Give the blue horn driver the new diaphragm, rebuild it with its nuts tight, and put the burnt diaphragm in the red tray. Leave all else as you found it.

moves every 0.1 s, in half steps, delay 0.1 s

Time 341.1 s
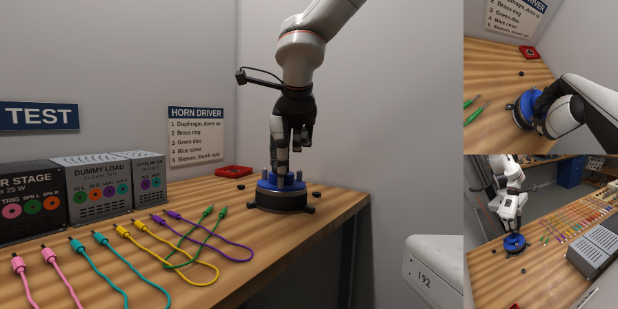C508 R532530409500600500519500598017t521547676i534584678m509585678r486559581l469559573e592407317

R501500501500602497500t502514496i498493498
R501500501500606497500r500502499
R503500500497610497500
R503500500496612498500
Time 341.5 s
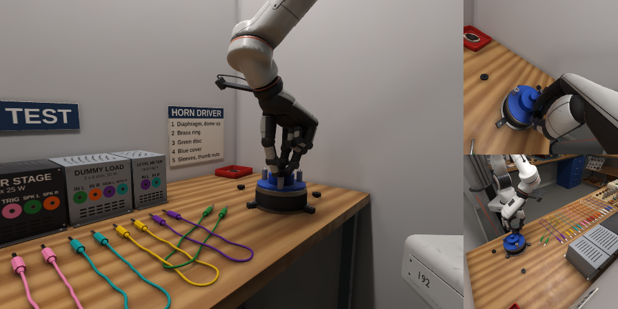C508 R532530409499600501575500566017t520546676i534584678m509584678r486560580l469559572e576411329

R503500500497610500500
R501500499497610500500
R503500497497612500500
R503500497499610501500
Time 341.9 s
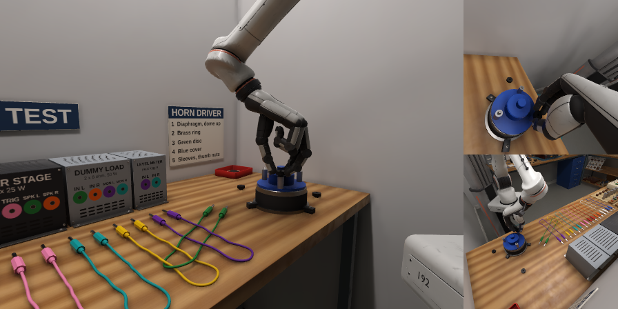C508 R532530409500600501597500478017t520546676i533584678m509585678r486561579l469559572e563420346

R503500497499608501500
R503500497498612504500
R503500497498610504500
R503500497498606504500
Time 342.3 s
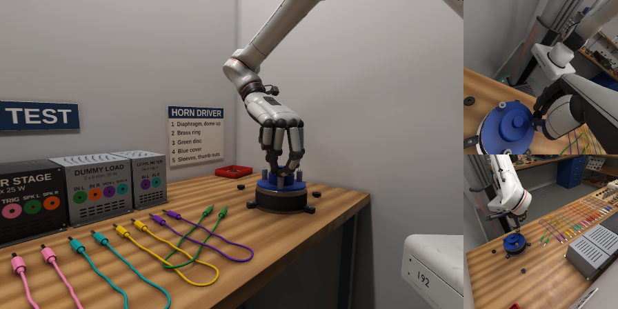C508 R532530409502600501548500413017t520546676i533584678m509584678r486561579l469559572e565426357

R501500499498570504500
R501498499500530506500
R500498497501506504500
hold
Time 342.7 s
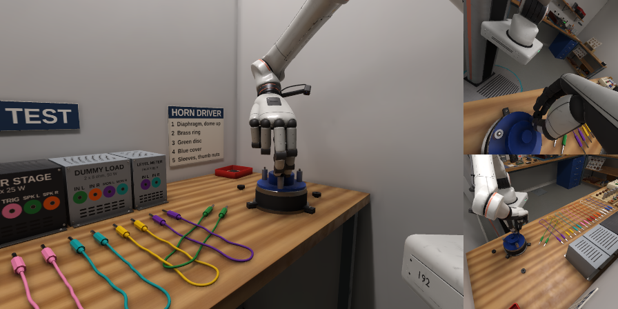C508 R532530409501600499498499400017t520546676i533583678m509584678r486561579l469559572e571425360

Rt503513497i499494498m500495498
R500500497t501505499i500498499m500498499
R500500497500494503500t500499500i500501500m500501500
R501500499500460503500
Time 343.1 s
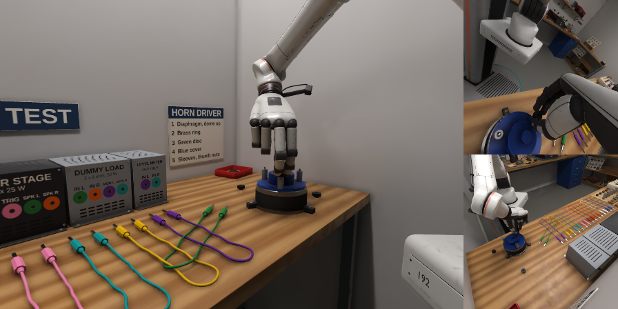C508 R532530409500600500498500400018t520545677i534584678m509585678r486561579l469559572e571424359

R501500499500420500500t500499500i500502500m500502500
R499500499501398499500t500499500i500503500m500503500
R499500499500388500500t499496500i500505500m500505500r500500501l500500501
R499498499499386499500t500494499i500507500m500506500r500500504l500500504
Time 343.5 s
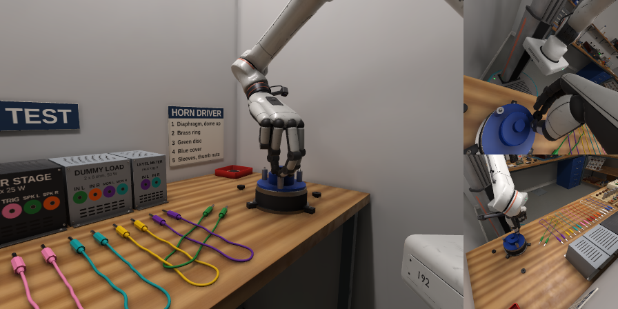C508 R532530409499600500554501416023t520543677i534587678m509588678r486561579l469559572e566425358

R499498499500388497500t501496500r500497508l500499505
R499498499501388499500t501500500r500498505l501498505
R500498500501390499500r500497508l501499504
R501496499501390499500r500498507l502497505
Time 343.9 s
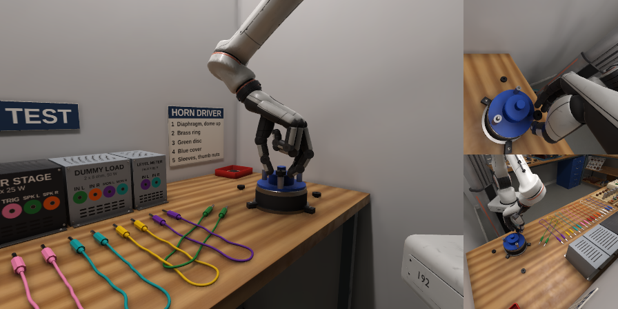C508 R532530409499600499599501485033t521539676i534593678m509593678r486559587l469558578e563420346

R500496497501388499500r500498505l501498504
R500496497503390500500r500500503l501499504
R499498499501390501500
R500498497501392501500
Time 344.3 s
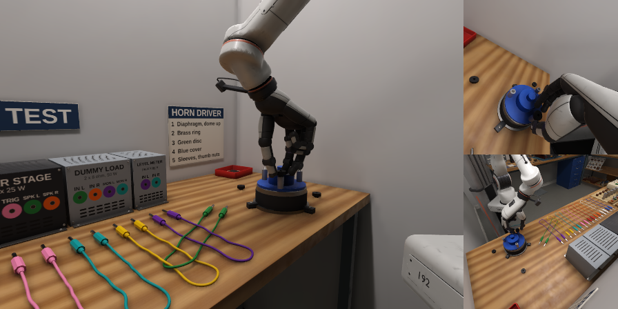C508 R532530409500600499578500563032t521540676i534593678m509593678r486557594l470556584e574412331

R500496497501396501500
R500496497501408501500
R500498497501420501500
R502498496500426503500
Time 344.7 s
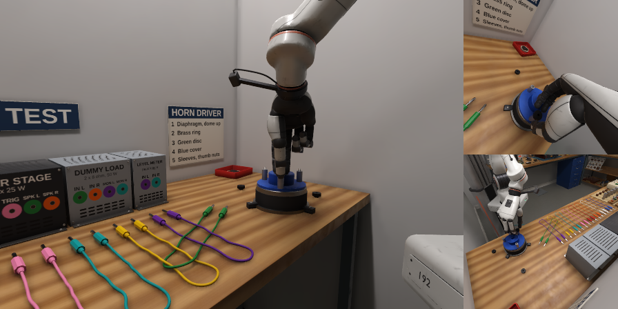C508 R532530409501600499515501599032t521540676i534593678m509592678r486557594l470556584e591408318

R501500499500444503500
R501500501503472503500m500502501
hold
Rm500503501
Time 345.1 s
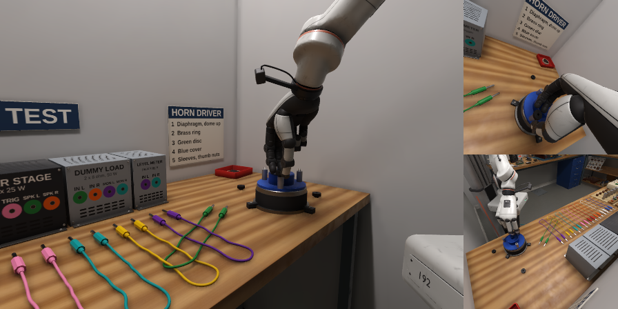C508 R532530409501600500482500598031t521540676i534593678m509591677r486557594l470556584e597407312

hold
Rt500505500i500495500m500496500
Rt500510500i500490500
Rt500504500i500496500
Rt500499500i500495500m500496500
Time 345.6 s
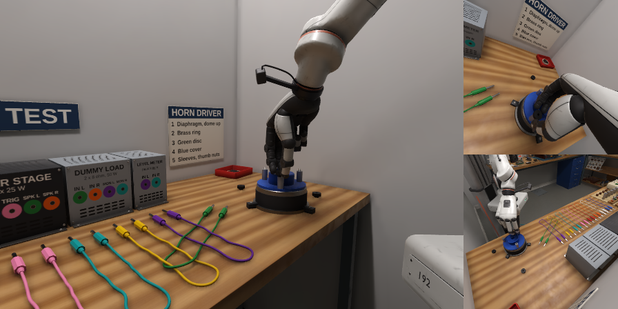C508 R532530409500600500482500598026t521543676i534590678m509590678r486557594l470556584e597407312

Ri500499500m500496501
Rt500501500i500499500m500499500
Rt501506499i499499499m500500499r500500499l500500499
Rt501509498i499497499m500499498r500500496l500500496
Rt501507498m500499499l501500496
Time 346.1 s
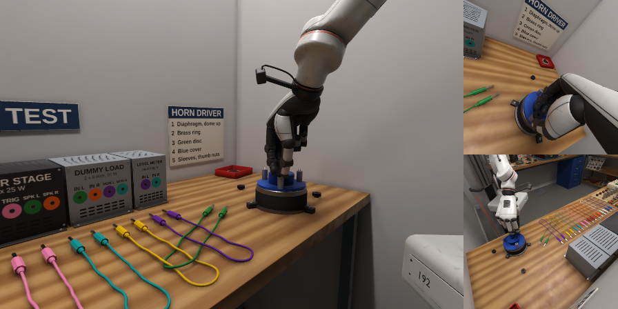C508 R532530409500600500482500598020t521545677i533586678m509586677r486557594l470556584e597407312

R500498500t500507498i500496499m500498499r500500496l501501496
Rt500508498i499495498m500497499r500500496l501501496
Rt501510498i499494498r499500496
R500498500499516499500m500497499r499501496l500501497
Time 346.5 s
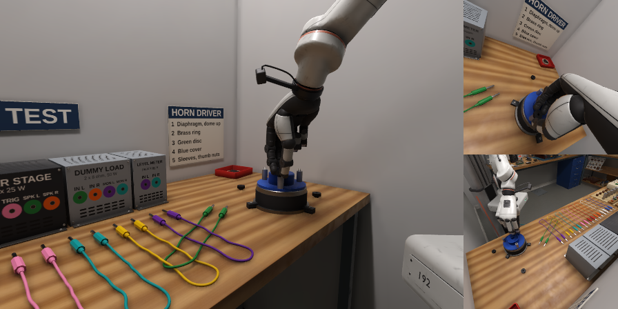C508 R532530409500600500482500598018t521546676i533585678m509585677r486557588l470557578e597407312

R500498500500544500500m500497499r500501496l500501497
R500498500500564500500t501511497m500496499r500501496l500501497
R500498500501576499500t502513496i499493498m500495498r500501496l500501497
R499500501500588497500
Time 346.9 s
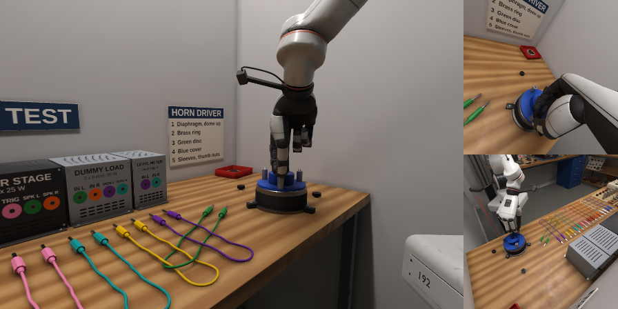C508 R532530409499600500518500598017t521547676i534585678m509585677r486558583l470558574e594407315

R500500503500598497500t502514496i499492498m500494498r499502498l500501498
R501500501499606499500
R501498501499608499500t503515496r499502499
R501500501499610499500
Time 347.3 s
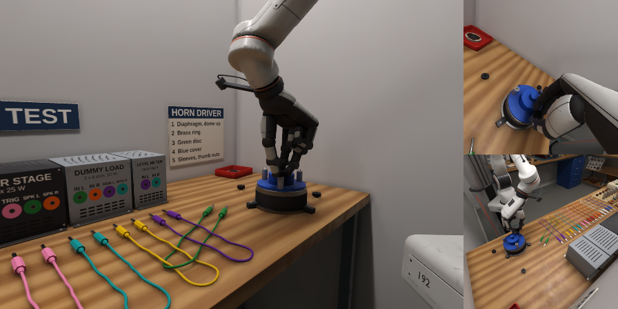C508 R532530409499600501580500559017t520547676i534584678m509585677r486560580l469559572e578410327

R503500500499610499500
R503500500497610500500
R503500500497610500500
R503500500497610500500
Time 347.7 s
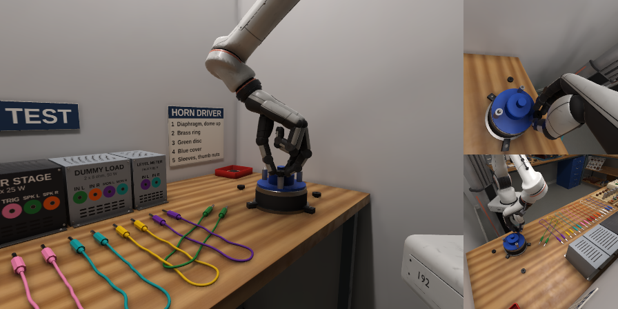C508 R532530409500600501598500480017t520547676i534584678m509585677r485560580l469559572e564418343

R503500500499610501500
R504500499499610501500
R504500499497608503500
R503500497498610504500
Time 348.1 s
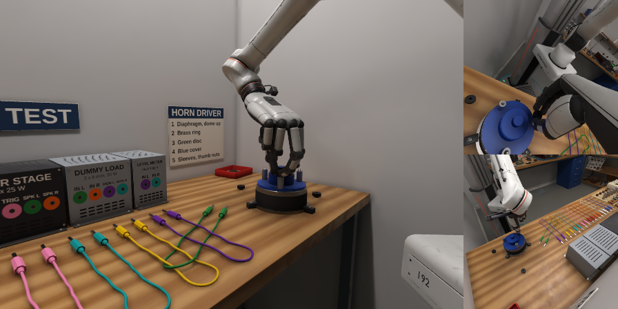C508 R532530409501600501559500420016t520547676i534584678m509585677r485560580l469559572e563425356

R503498497500598503500
R503498497500556503500
hold
Rt505515496i498494498r500501499
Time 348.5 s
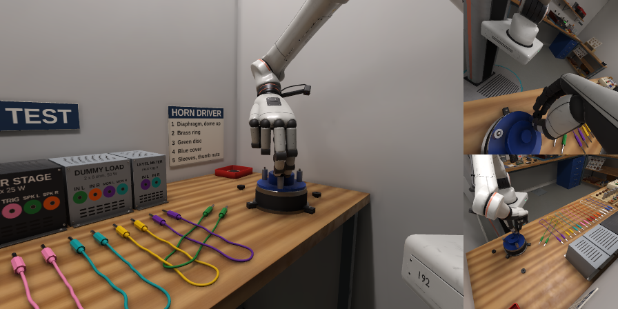C508 R532530410501600500498500400016t520547676i534584678m509585677r485560580l469559572e571425360

hold
Rt503510498i499496499m499496499
Rt500502500i500499500m500499500r500499500
R503500497501486501500t499500500i501500500m500501500
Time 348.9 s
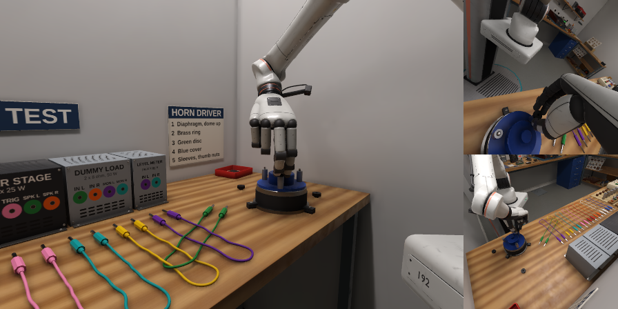C508 R532530409500600500498500400017t521546677i534584678m509584677r486561579l469559572e571424359

R501500499500444500500t499499500i500501500m501502500
R501500499500408500500t500499500i500502500m500503500
R499500499500390500500t500498500i500503500m500503500
R500500497500390497500t500495499i500507500m500506500r500499502l500499502
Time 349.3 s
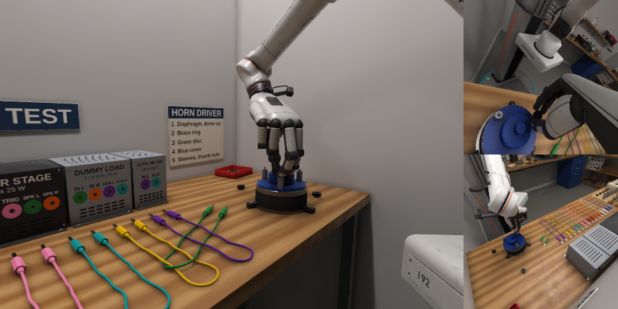C508 R532530409499600500535500406021t520544677i534585678m509587678r486560580l469559572e567425358

R500498497500390497500t501495499r500496505l500499505
R499498499500388497500t501497500r500498508l501497508
R499498499501388499500t501500500l501499506
R500498497501390499500r500500504l500500502
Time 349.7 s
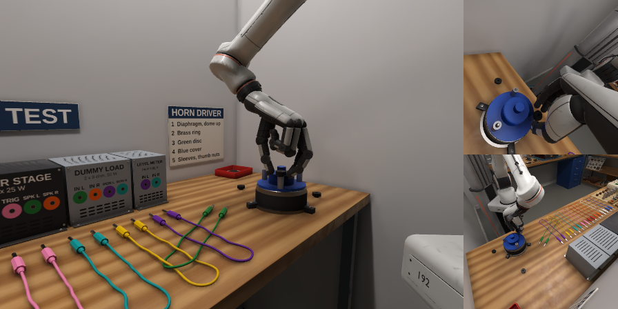C508 R532530409499600499596501473032t521539677i534592678m509593678r486557587l469557578e563422349

R500496497501388499500r500500503l500500502
R499496499501388499500r500500503l500500502
R501496499500392500500r500500503l501500502
R501496499501392501500r500500503l501500502
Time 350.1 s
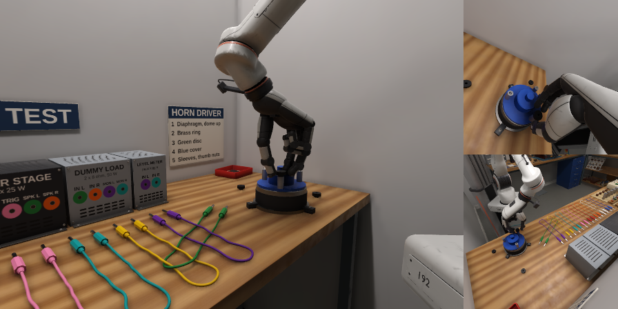C508 R532530409500600499584500553032t521540676i534592678m509593678r486557591l469557581e572413333

R500498497501394501500
R500498494501398501500r500500502l500499502
R502498496503414503500
R500496497503424503500l501499501
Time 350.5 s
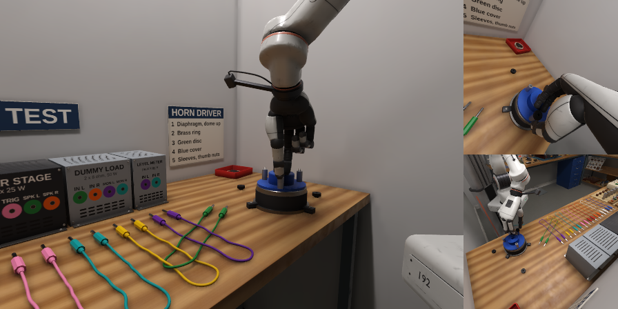C508 R532530409501600499523501597032t521540676i534592678m509593678r486557594l469556584e589408319

R500498497500430503500m500502501
R500500500500458503500
R501500501500486503500
R500500500
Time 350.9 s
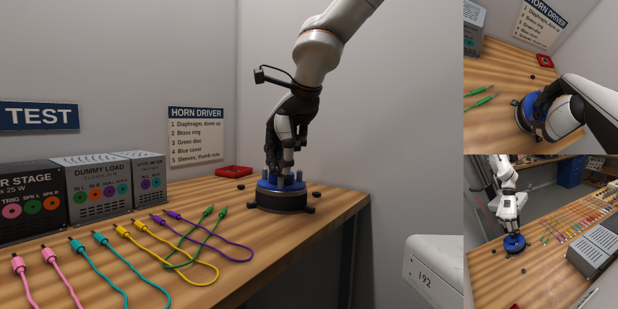C508 R532530409501600500483500599031t521540676i534592678m509592678r486557594l470556584e596407312

Rm500502501
Rt500502500i500497500m500499500
Rt500507500i500494500m500495500
R500500500500500500500t500509500
Rt500504500i499494500m500495500
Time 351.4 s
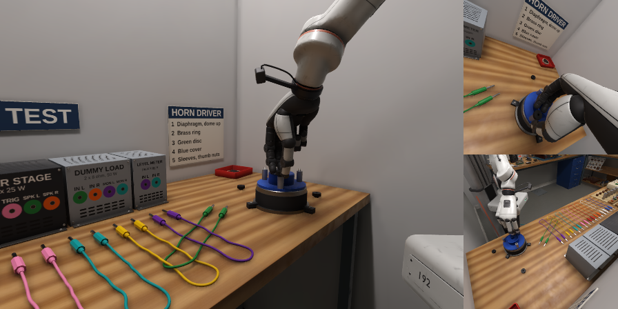C508 R532530409500600500482500598027t521542676i534590678m509591678r486557594l470556584e597407312

Rt500498500m500495500
Rt500504499i499498499m500499499r500500499
Rt501511497i499496498m500497498r500500496l500500497
Rt502516495i499494497m500496497l501500496
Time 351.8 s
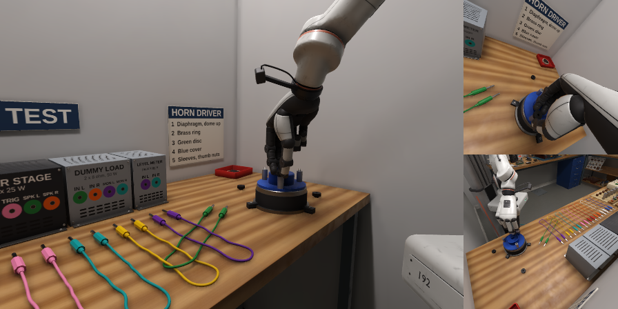C508 R532530409500600500482500598019t521545677i533585678m509586678r486557594l470556584e597407312

Rt501515496m500495498r500500496
Ri499493498r500500496l501501496
Rr500500496
Rr500501496l500501497
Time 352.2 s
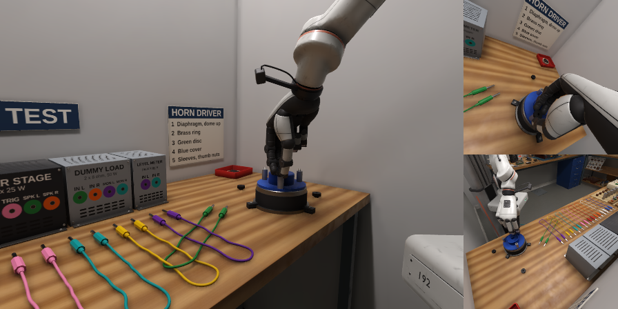C508 R532530409500600500482500598017t521548676i534585678m509586677r486557588l470556579e597407312

R500498500500502500500m499495498r500501496l500501497
R500500500500526500500
R500500500500554500500r500501496l500501497
R501500501501570499500
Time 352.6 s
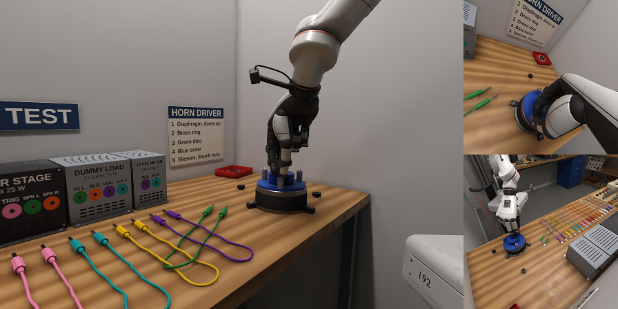C508 R532530409500600499496501600017t521548676i534585678m508586677r486557584l470558575e596407313

R501500501501582499500
R501500501500594497500r499502498l500501498
R501500501500602497500
R501500501499608499500
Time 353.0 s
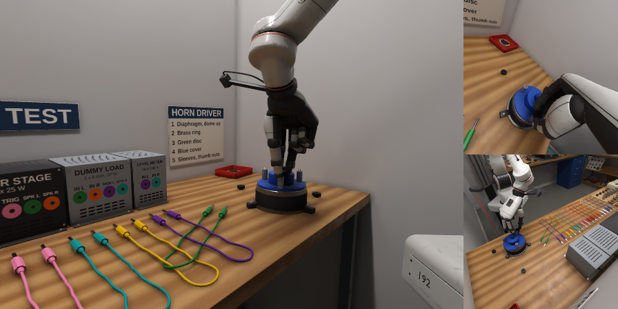C508 R532530409499600500557500582017t520547676i534585678m508585677r486559580l469559573e586408322

R501500501499610499500r500502499
R503500500497608497500
R503500500497608497500
R504500499497610500500
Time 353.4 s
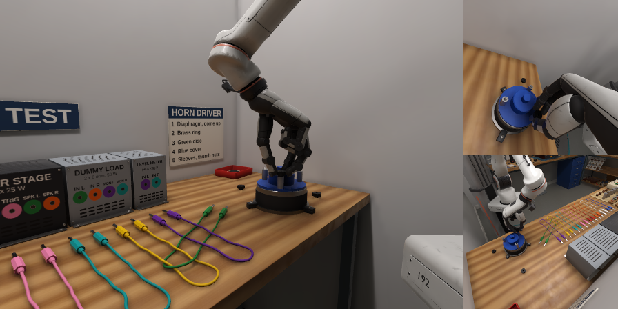C508 R532530409500600501599500514017t520547676i534585678m508585677r486561579l469559572e568415337

R504500499497612500500
R504500499497612500500
R504500499499610501500
R504500496500612503500
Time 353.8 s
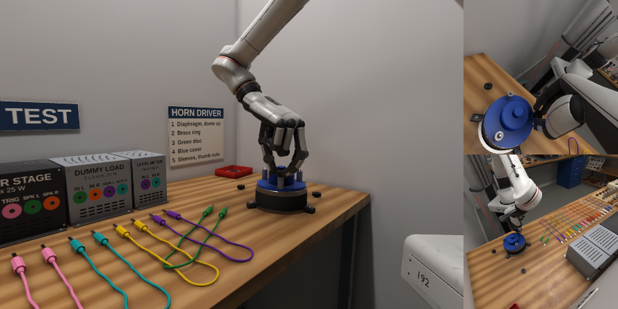C508 R532530410501600501583500444017t520547676i534584678m508585677r486561579l469559572e562424352

R504500496497610503500t504514496
R503500497497612503500
R502498496500582503500
R502498496500540503500
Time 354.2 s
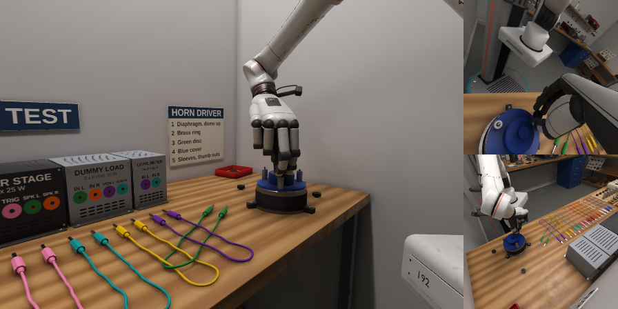C508 R532530410502600500506500400016t520548676i534585678m508585677r486561579l469559572e568425360

hold
hold
Rt503513496m500496499
R502498496500498503500t502506498i499497499m500498499
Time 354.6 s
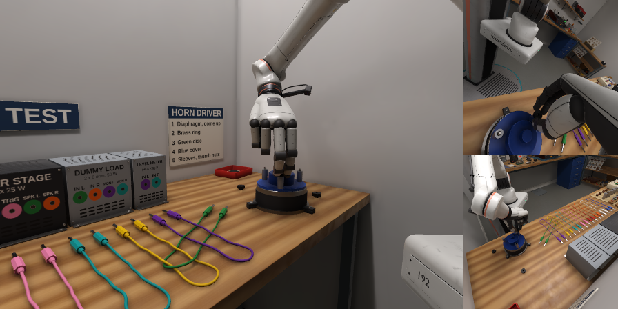C508 R532530410501600500497500400016t520547676i534585678m508585677r486561579l469559572e571424360

R502500496500490503500t500499500i500501500m500500499
R502500496500454500500m500501500
R500500497500414500500t500499500i500502500m500502500
R497500497500394500500t500499500i500503500m500503500
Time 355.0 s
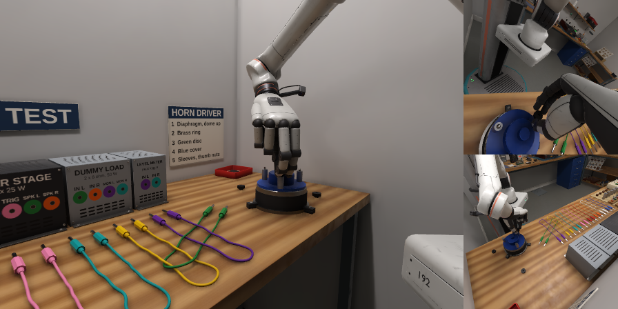C508 R533530410499600500512500401020t520545676i534585678m508586677r486561579l469559572e569425359

R500498497499392499500t499498500i500504500m500504500
R500498497500390497500t500495500i500505500m500505501r500499502l500499502
R499498499501390499500t501495500i500504500r500497509l501497507
R499498499501392499500t501497500i500503500r500498506l501498505
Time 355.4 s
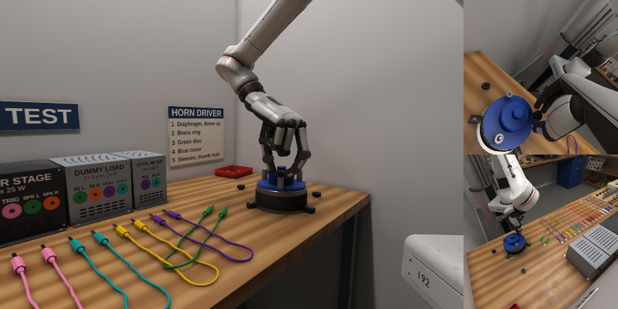C508 R532530409499600499586501449029t520541677i534591678m508591677r486560581l469558573e563424353

R500496497501390499500t501500500r500499504l501498508
R500496497501392499500m501501500r500497505
R500498497501396499500l501499506
R500498497501436499500r500499504
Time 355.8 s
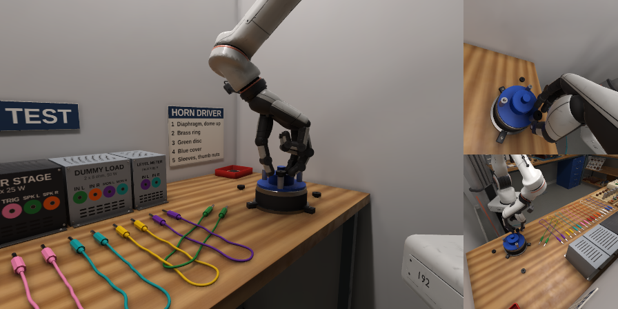C508 R532530409499600499596501529032t521540677i534593678m509593678r486556589l470556582e568416338

R500498497501476499500r500501502
Rr500501502
hold
Rt500503500i500498500m500498500
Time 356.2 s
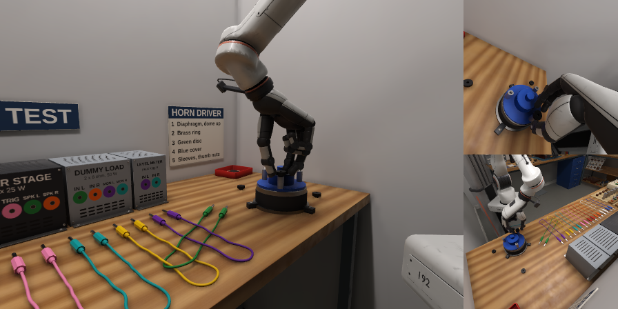C508 R532530409500600500588500547032t521540677i534593678m509593678r486556593l470555585e572413333

Rt500507500i500493500m500492500
Rt500505500i500491500m500490500
Rt500504500i500496500m500495500
Rt500500499i500501500m499500500
Rt501509497i499498499m499497498r499501499l500500498
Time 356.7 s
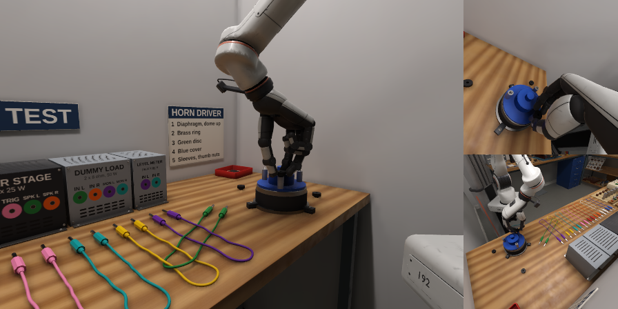C508 R532530409500600500588500547020t521545677i534586678m509586678r486557593l470555585e572413333

Rt501518494i499492497m499492496r500500496l500500496
Rt502524492i498489496m500489495r500500496l501501496
Rt502523493r500500496l501501496
Rt502515496i499494499m500494498r500500496l501501496
Ri499495499r500501496
